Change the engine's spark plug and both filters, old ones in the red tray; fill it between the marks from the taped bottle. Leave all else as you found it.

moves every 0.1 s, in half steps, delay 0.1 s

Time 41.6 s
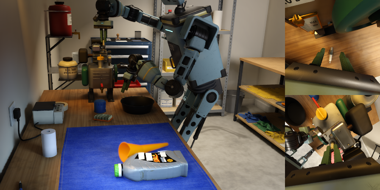C517 R443556717500600500401500512010e481514783 L475630703468594511531500595048e549613658

R501502494498392500500
R501502494498392500500
R503502495499392498500
R503502495499392498500
R503502495499394498500
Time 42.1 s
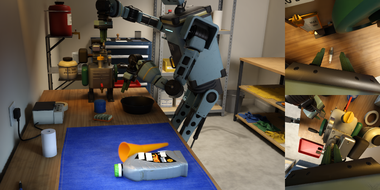C517 R442556717500600500437500422010e481515783 L474630703468594511531500595048e549613658

R503502497498394500500
R503502497498392500500
R505502497500394498500
R505502497500394498500
R503502497500400498500
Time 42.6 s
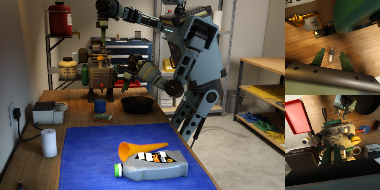C517 R442556717500600500532500405010e480517783 L474630703468594511531500595048e549613658

R502498499500438498500
R502496499498478500500
R502496499498496500500
hold
hold
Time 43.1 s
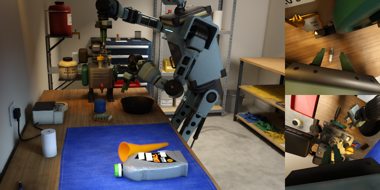C517 R442555717500600499572500431010e480518782 L474630703468594511531500595048e549613658

hold
hold
L502522499500496500500
L502542499500490500500
L502548499500488502500
L502542499500492502500
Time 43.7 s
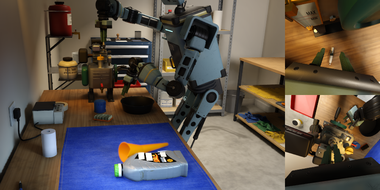C517 R442555717500600500572500431010e480518782 L475636703467594509527500596048e552614658

L500534498500496500500
L500524498
L500512500
hold
L500500500
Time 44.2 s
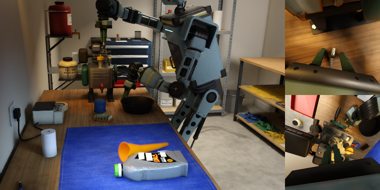C517 R443555717500600500572500431010e480518782 L475643702467594508524500597048e555615659

L500500500500500500460
L500500500500500500460
L502500500500500500460
L502500500502500500471
hold
hold
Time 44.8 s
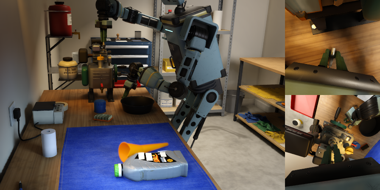C517 R443555717500600500572500431010e480518782 L475643703467594508524500597022e555615659

hold
hold
R502486499 L500486500
R504472501 L500470500500498500500
R510464511502500500500 L499448498502496500500
R519472525506500501500 L499434494509492498500
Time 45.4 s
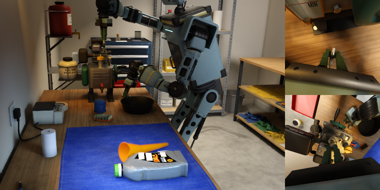C517 R443551717500600500572500431010e481516782 L475639702466594509523499597022e554615659

R534500547512500501500 L501426488521480497500
R548530565516500500500e485498572 L500426484532468493500
R554548576520500503500e489490580 L499422485539462491500e483498502
R553556587522502503500e494490577 L498418489544458488500e474486479
R553562591524502502500e496500571 L498416491547456484500e470476468
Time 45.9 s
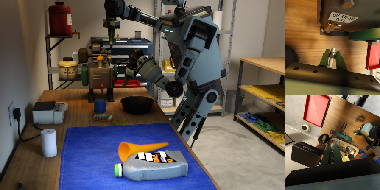C517 R454556733497599514572512432010e479513796 L475618699467591525497472596022e550614660

R548568592524500502500e502492560 L495418497548458480500e470472468
R542572592524500502500e504492552 L493420503546460478500e469472468
R538574593526500502500e501508548 L494422509547460474500e469470468
R532578590526500504500e497522540 L494426515546460470500e472470469
R527578586524500504500e496526534 L493428519547462468500e474468469
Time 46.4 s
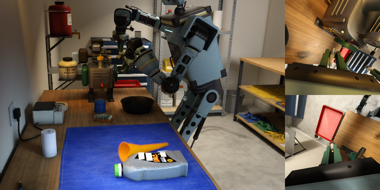C517 R466576758494593536571529436010e479513813 L474596700469580551454440566022e542607652

R519582587524502502500e495532530 L492432525545464465500e476468470
R513584585526502504500e494536523 L491434529544466463500e476468470
R507584582526500504500e493540519 L490434535544470461500e476476490
R503586581524498504500e492544515 L490438541545472459500e475492521
R498590580524500504500e493546511 L489438547543472457500
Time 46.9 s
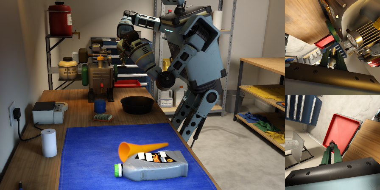C517 R470599781491582556569546445010e477522821 L471577708474563573419445519022e535598645

R492590576522500503500 L488442551542476454500
R487590573522500503500 L487444556542478452500
R479590571521500505500e497568503 L485448562541480450500
R480580559519498505500 L486458558535486455500
R481562545514498503500 L488468549527490465500
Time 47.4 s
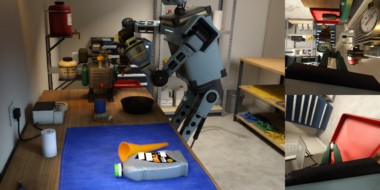C517 R466624801489568572567559455010e476538823 L468562723481541589402485486022e527598659

R488536524508500502500 L493482529515494479500
R496512509
L502500500
hold
hold
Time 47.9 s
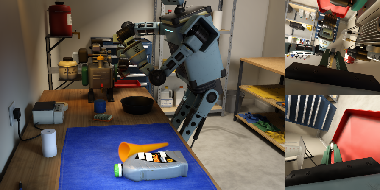C517 R464630806488564576567562459010e476544822 L467558728483535592402500482022e524598665

hold
R500520500500498500500
R498538500
R498542500
R498536500500498502500
R500528500
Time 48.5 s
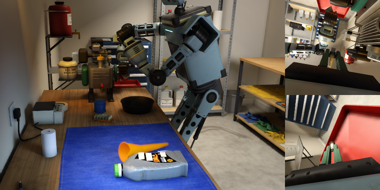C517 R464637806487564576567562459010e476548820 L467559728483535592402500482022e524599665

R500518500
R500508500
hold
R500500500
hold
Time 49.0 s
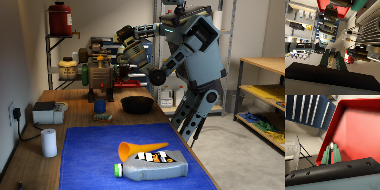C517 R464641806486564575567562459010e476551819 L467558728483535592402500482022e524598665

R500500500
R500504500
R500508500
R500508500
R500500500
hold
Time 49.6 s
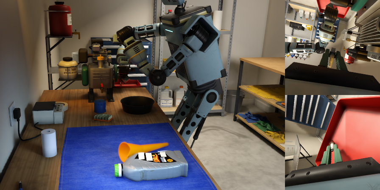C517 R464642806486563576567563460010e476552818 L467558728483535592402500482022e524598665

hold
hold
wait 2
R500500500500500500524
hold
hold
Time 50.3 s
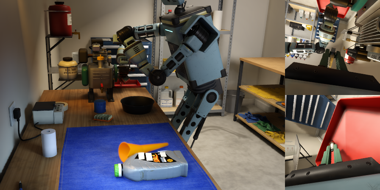C517 R464642806486564576567562459017e476552819 L467559728483535592402500482022e524599665

hold
R500498498
R502488492
R504476484
R505458472
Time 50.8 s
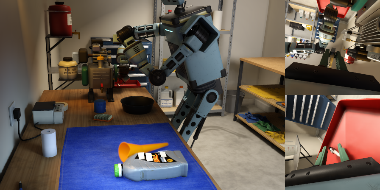C517 R464640805486564576567562459034e476551818 L467559728483535592402500482022e524599665

R503440462496498501500
R500424455480488508500
R495410450463478516500
R494406445452474520500
R493406443448472521500
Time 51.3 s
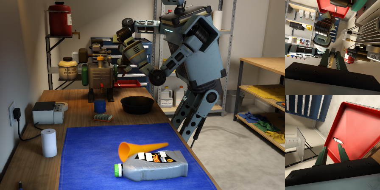C517 R464620793472576559567559455034e476538823 L467558728483535592402500482022e524598665

R492406438446472520500
R493404433444472518500
R496402431447474514500
R496396429450476511500
R498396430457480508500
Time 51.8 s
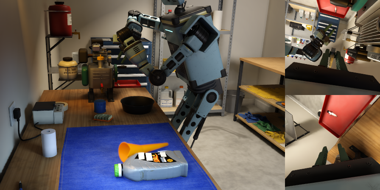C517 R463593775450586506571545446034e485522843 L467559728483535592402500482022e524599665

R499398428462484503500
R499400426468488497500e514462503
R501402426475492492500
R504406423482494488500
R504412421490496481500
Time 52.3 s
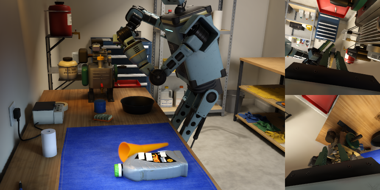C517 R463565756452584475578528444034e491513848 L467558728483535592402500482022e525598665

R505416417500500473500
R507424417510504465500
R510440424522506460500e483454379
R512456433529506457500e490462368
R512468447528506459500
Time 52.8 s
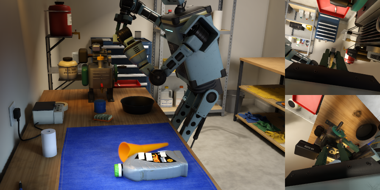C517 R465546734480597484582508443034e486501823 L467559728483535592402500482022e525598665

R511480463524504467500
R505490479517502479500
hold
R500500500
hold
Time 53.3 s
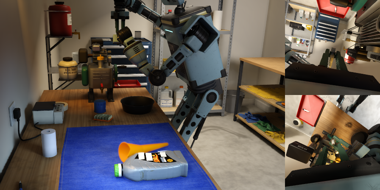C517 R467542727501600500582500442034e485499801 L467558728483535592402500482022e524599665

hold
R501518496
R503534495
R502536499
R500530500
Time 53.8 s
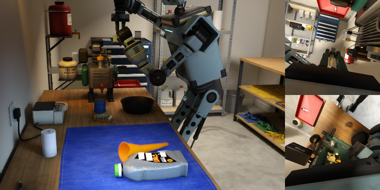C517 R468546726500600500581500442034e484500802 L467559728483535592402500482022e524599665

R500524500
R500520500
R500512500
R500506500
hold
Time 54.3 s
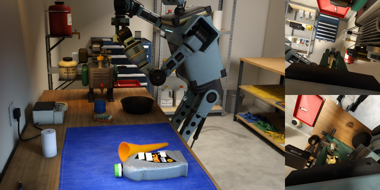C517 R468551727500600500581500442034e482503802 L467559728483535592402500482022e524599665

R500500500500500500466
hold
hold
hold
hold
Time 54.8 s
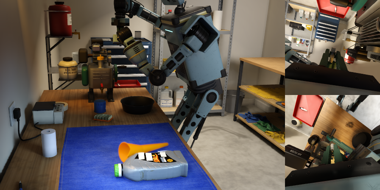C517 R468552726500600500581500442010e482503802 L467558728483535592402500482022e524599665

hold
hold
hold
L500500500500500500528
hold
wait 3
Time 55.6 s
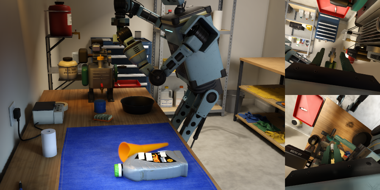C517 R468552727500600500581500442010e482503802 L467558728483535592402500482050e524599665

hold
L502498492
L505492479
L506488458
L506486440499498498500
L502500422493492494500
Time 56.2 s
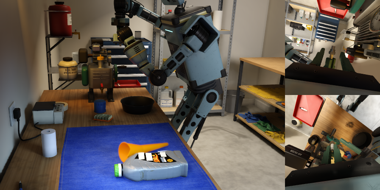C517 R468552727500600500581500442010e482503802 L468557722482535592402500481050e525598662

L493524406486482489500
R474498490500510500500 L486544396481476483500
R426496472502524500500e502506449 L482554393480472481500
R402496462502532500500e505510427 L482556401481474483525
R406496463500532502500 L485550414485476486500
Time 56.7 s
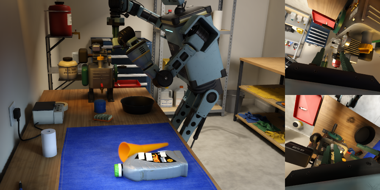C517 R458551723501600500574500433010e482504797 L465566695471551581408508462050e531596647

R415496468500528502500 L489546425486478489500
R441494480500520502500 L487546423486478489500
R475498492 L486558410484474488500e536500471
R494500499 L486566402484470488500
L486570402484470488500
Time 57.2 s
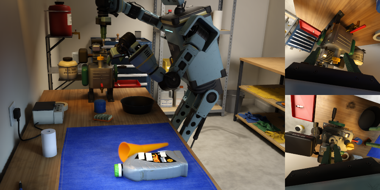C517 R443550717500600500561500421010e484508781 L461580672461565565421512440075e539596637

L486572402486470489500
L484572402486470490500
L486572404485470492500
L487574407487470493500
L487576407487470493500
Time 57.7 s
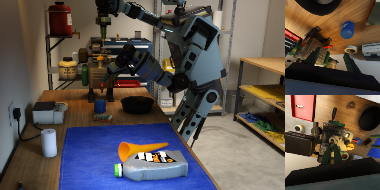C517 R442550717500600500561500421010e484508781 L458600645452576544442509419075e549597630

L487576407487470495500
L489576409486470497500
L488578411488470497500
L489570423490474498500
L491554444492480498500
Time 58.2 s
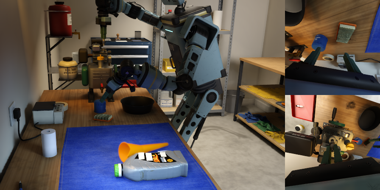C517 R443550717500600500561500421010e484508781 L454621620446582521466502406075e555598629

L495532468496488499500
hold
L499500498
hold
hold
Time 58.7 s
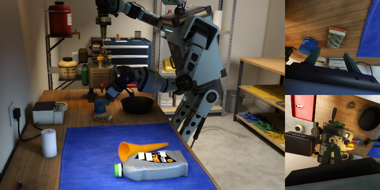C517 R443550717500600500561500421010e484508781 L453626614445582515473500404075e555599629

R500502500 L500500502
R500508500
R500512500
R500512500
R498510500
R498510500
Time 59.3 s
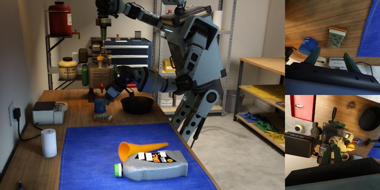C517 R443552717500600500561500421010e484509781 L453626614445582515473500404075e555599629

R500510500
R500510500
R500510500
R500510500
R500508500
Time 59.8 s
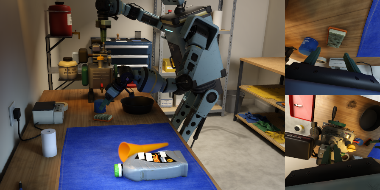C517 R442555717500600500561500421010e483510782 L453626614445582515473500404075e555599629

R500508500
R500508500
R500500500
hold
hold
hold
